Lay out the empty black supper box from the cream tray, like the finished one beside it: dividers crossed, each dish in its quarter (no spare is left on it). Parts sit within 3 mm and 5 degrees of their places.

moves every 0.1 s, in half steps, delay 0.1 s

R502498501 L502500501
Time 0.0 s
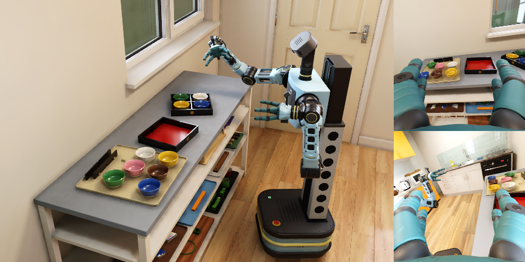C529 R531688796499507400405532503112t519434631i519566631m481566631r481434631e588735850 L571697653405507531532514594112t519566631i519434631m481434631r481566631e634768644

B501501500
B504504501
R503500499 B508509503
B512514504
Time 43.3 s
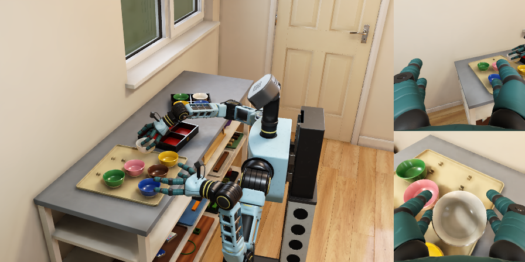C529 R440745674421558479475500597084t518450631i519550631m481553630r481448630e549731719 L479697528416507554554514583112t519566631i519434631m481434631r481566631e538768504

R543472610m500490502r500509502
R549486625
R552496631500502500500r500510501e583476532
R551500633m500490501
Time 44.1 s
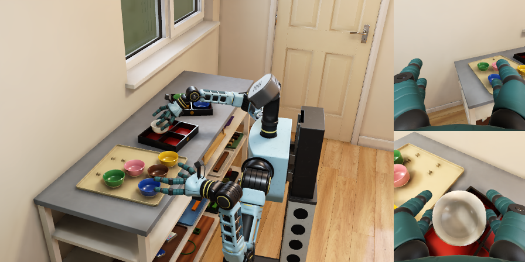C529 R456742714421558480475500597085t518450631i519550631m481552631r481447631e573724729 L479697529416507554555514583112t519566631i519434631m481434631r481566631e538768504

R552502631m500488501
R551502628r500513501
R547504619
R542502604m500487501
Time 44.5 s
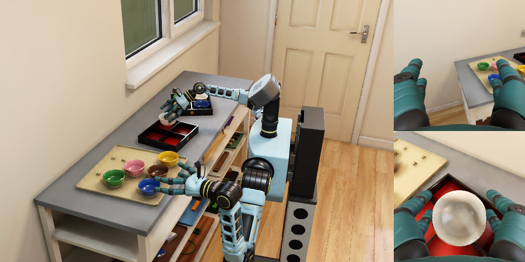C529 R464742736421558480476501597085t518450631i519550631m481552631r481448631e581722730 L479697529416507554555514583112t519566631i519434631m481434631r481566631e538768504

R533502579r500514501
R524500555
R513498530m500486501
R506498513r500515500
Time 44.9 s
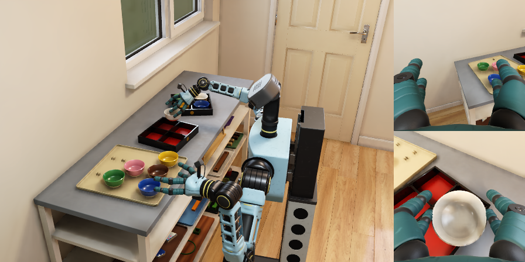C529 R469743749421558480476501597085t518450631i519550631m481552631r481448631e582721730 L479697529416507554554514583112t519566631i519434631m481434631r481566631e538768504

hold
Rm500485501
R503498499500502500500r500515501
Rr500516501
Rm500484501
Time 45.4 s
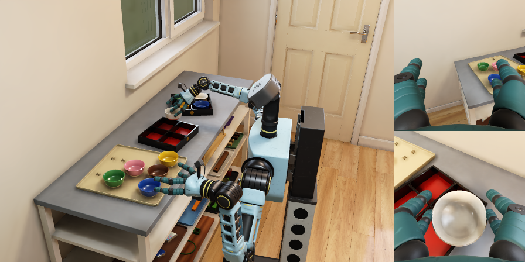C529 R469743750421558480476500597085t518450631i519550631m481552631r481448631e582721730 L479697529416507554554514583112t519566631i519434631m481434631r481566631e538768504

hold
Rr500517501
R502496497m500483501
hold
R500496496
R502496497r500518501
Rm500482500
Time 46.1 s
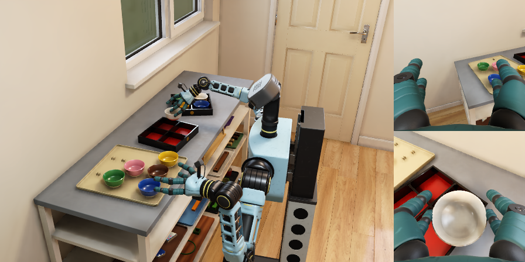C529 R469743750421558481476500597085t518450631i519550631m481552631r481448631e582721730 L479697529416507554554514583112t519566631i519434631m481434631r481566631e538768504

hold
hold
R484498491m500482500r500519501
R469502485500498500500m500481501
R454508480r500520501
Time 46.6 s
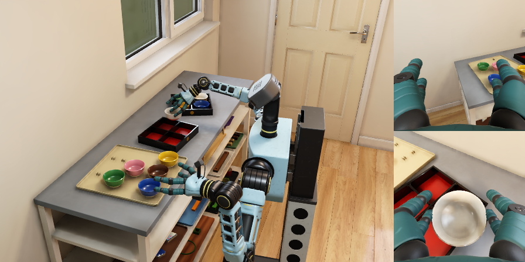C529 R469743750421558481476500597085t518450631i519550631m481552631r481448631e582721730 L479697529416507554554514583112t519566631i519434631m481434631r481566631e538768504

R451516481
R458528485
R469540489
R483548493m500480501r500521501
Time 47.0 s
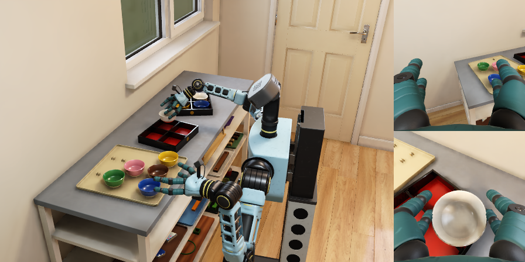C529 R461745747421558480475501597085t518450631i519550631m481552631r481448631e575724729 L479697529416507554554514583112t519566631i519434631m481434631r481566631e538768504

R493552496
R501548498
R503540499m500479501
R503528499r500522501
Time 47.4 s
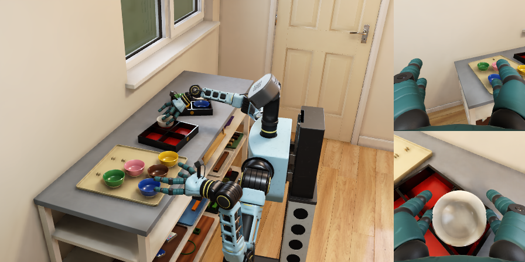C529 R459754746421558480475501597085t518450631i519550631m481552631r481448631e573727728 L479697529416507554554514583112t519566631i519434631m481434631r481566631e538768504

R503518499t500494500i500506500m500484503r500516503
R503512499t500489500i500511500m500491505r500509505
Rm500493505r500508505
R501504498m500495504r500506504
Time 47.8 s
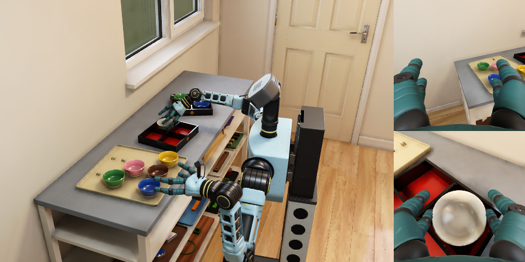C529 R459758746421558480476501597095t518444631i519555631m481552632r481447632e573728728 L479697529416507554554514583112t519566631i519434631m481434631r481566631e538768504

Rm500496502r500505502
Rm500498501r500504501
Rm500499500r500502500
Rm500501500r500501500
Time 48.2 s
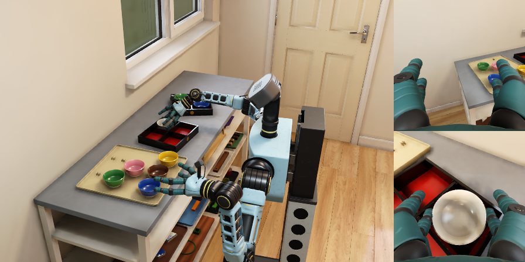C529 R459759746421558480476500597107t518439631i519561631m481554634r481446634e573728728 L479697529416507554554514583112t519566631i519434631m481434631r481566631e538768504

Rm500502499r500500499
Rm500503499r500499499
Rm500503498r500498499
R503498499m500505498r500496499
Rr500495498
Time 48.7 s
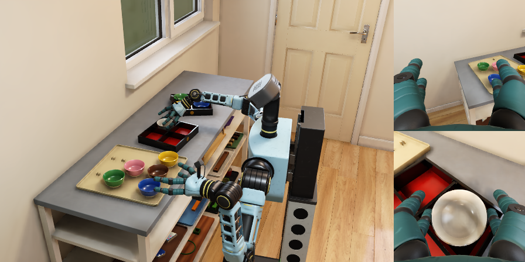C529 R459759746421558480476501597107t518438631i519561631m481557633r481444633e573729728 L479697529416507554554514583112t519566631i519434631m481434631r481566631e538768504

Rr500495498
Rm500502499
hold
hold
R501486498
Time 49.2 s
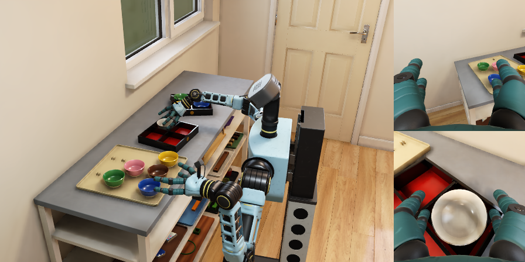C529 R459759746421558480476501597107t518438631i519561631m481561631r481439631e573729728 L479697529416507554554514583112t519566631i519434631m481434631r481566631e538768504

R501472498t500499500i500501500m500501500r500499500
R501454494
R501442482m500501500r500499500
R500444459
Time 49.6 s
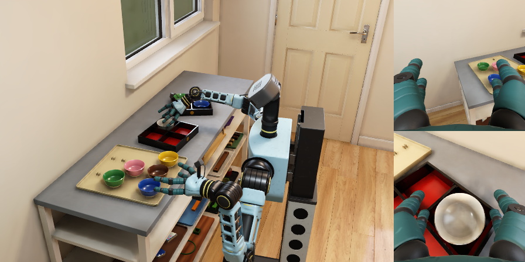C529 R459754746421558480476500597108t518438631i519562631m481562631r481438631e573728728 L479697529416507554554514583112t519566631i519434631m481434631r481566631e538768504

R498452432501498498500e511478504
R495468400501496498500
R493478379500494500500
R493488363500494500500
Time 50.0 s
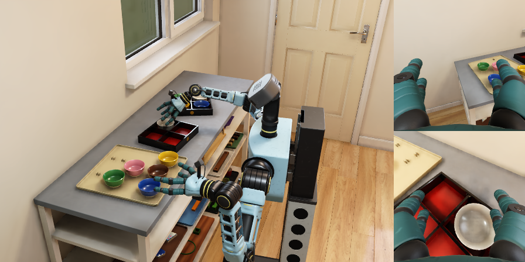C529 R458747734422559480475500597109t518437631i519563631m481562631r481437631e575724729 L479697529416507554554514583112t519566631i519434631m481434631r481566631e538768504

R495492356500494500500
R494496354500494500500
R494496354500492500500
R493498351
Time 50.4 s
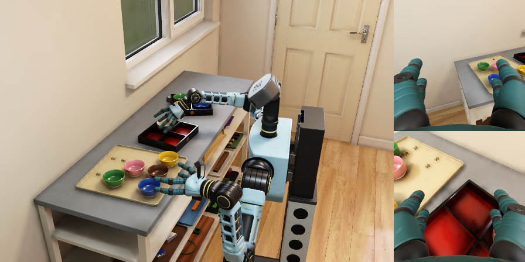C529 R456746711422559478472500596109t518437631i519563631m481562631r481437631e575724729 L479697529416507554554514583112t519566631i519434631m481434631r481566631e538768504

R493498351498492499500
R492496353
R494496354498494499500
R494496354500494500500e430512478
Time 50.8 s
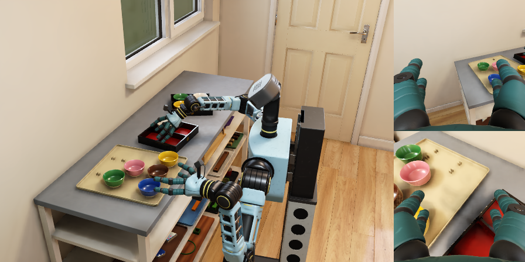C529 R455746686424560475469500595109t518437631i519563631m481562631r481437631e568726728 L479697529416507554554514583112t519566631i519434631m481434631r481566631e538768504

R494498354500492500500e423516470
R493498355e414516460
R494498354500494500500e411516454
R496498355500494500500
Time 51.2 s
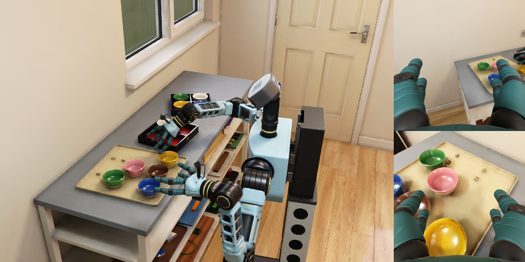C529 R453746662425560472466500594109t518437631i519563631m481562631r481438631e556729723 L479697528416507554554514583112t519566631i519434631m481434631r481566631e538768504

R496496355500494500500
R495496356500494500500
R493496355500494500500
R493498355500494500500
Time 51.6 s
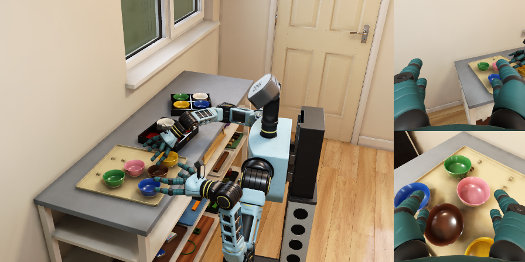C529 R451746637426560470463500593109t518437631i519563631m481562631r481438631e540731713 L479697528416507554554514583112t519566631i519434631m481434631r481566631e538768504

R494500358500494500500
R496504371500494500500
R497506388500494500500
R498512418
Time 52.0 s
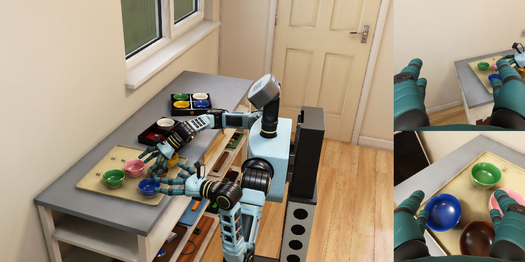C529 R450746614427561468460500592109t518437631i519563631m481562631r481438631e527732698 L479697528416507554554514583112t519566631i519434631m481434631r481566631e538768504

R500514447
R501512473
hold
hold
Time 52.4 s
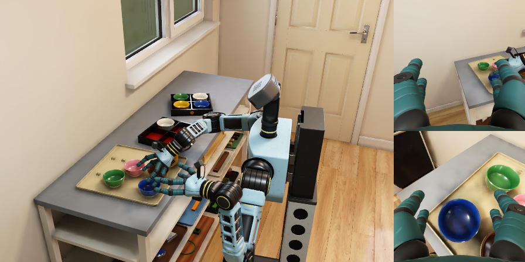C529 R449748604428561467459500591109t518437631i519563631m481562631r481438631e522732690 L479697528416507554554514583112t519566631i519434631m481434631r481566631e538768504

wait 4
R502500504
R501500505
hold
R502498504
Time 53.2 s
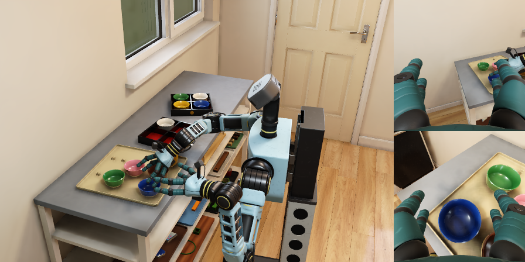C529 R449748604428561467458500591109t518437631i519563631m481562631r481438631e522733690 L479697528416507554554514583112t519566631i519434631m481434631r481566631e538768504

hold
hold
R503514502
R506528501500498500500
R506542501
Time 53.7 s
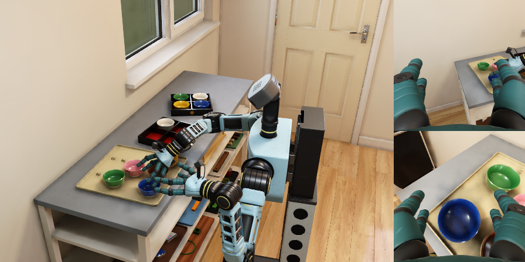C529 R449749605428561467458500591109t518437631i519563631m481562631r481438631e522733690 L479697528416507554554514583112t519566631i519434631m481434631r481566631e538768504

R503544502
R503538502
R502530501t500507500i500494500m500494500r500506500
R503520502t500506501i500497501m500497501r500503501
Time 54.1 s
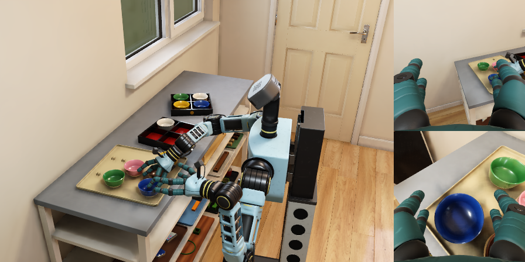C529 R450756605428561466458500591109t518437631i519563631m481562631r481438631e523736690 L479697528416507554554514583112t519566631i519434631m481434631r481566631e538768504

R502512501t500507501i500490502m500491502r500510502
Rt500505500i500495500m500496500r500504500
Ri500497499m500492499
Rt500503500i500499499m500499499r500501499
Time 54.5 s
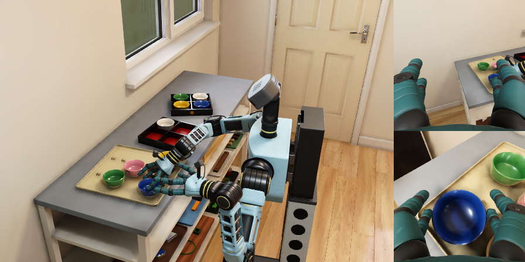C529 R450759605428561467458500591093t518446632i519555632m481555632r481445632e524737691 L479697528416507554554514583112t519566631i519434631m481434631r481566631e538768504

Rt500502500i500497499m500503499r500503499
Rt500502500i500496500r500504500
Rt500501500i500498500m500498500r500502500
Rt500505500i500492501m500488501r500509501
Rt500511501i500483502m500479502r500517502
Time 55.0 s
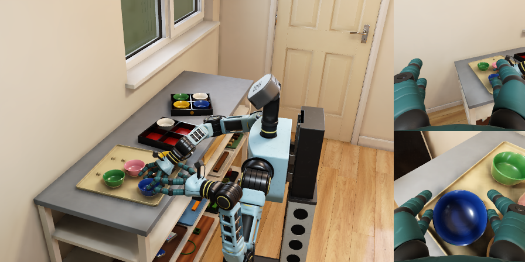C529 R450759605428561467458500591086t518449631i519551631m481556631r481447631e524738690 L479697528416507554554514583112t519566631i519434631m481434631r481566631e538768504

Rt500513500i500480501m500477501r500521501
Rt500496500i500505499m500497500r500502500
R503492502t500491499
R503482502
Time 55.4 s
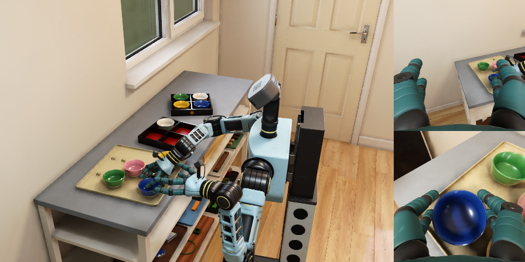C529 R450759605428561467458500591062t518459632i519537633m481553631r481448631e524738690 L479697528416507554554514583112t519566631i519434631m481434631r481566631e538768504

R503464502m500495500r500504500
R502444501
R505430507m500495500r500505500
R509426521m500494500
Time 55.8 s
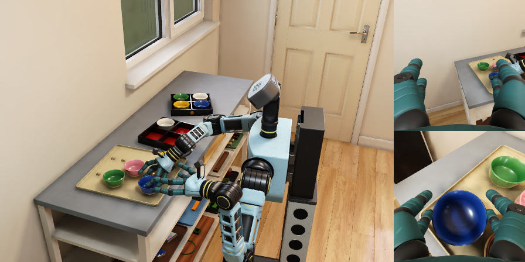C529 R450754605428561467458500591084t518450631i519550631m481553631r481447631e523735690 L479697528416507554554514583112t519566631i519434631m481434631r481566631e538768504

R516434544500502500500r500506500
R527446570m500493500
R533462595500504500500r500507501
R540476615500506500500m500493501
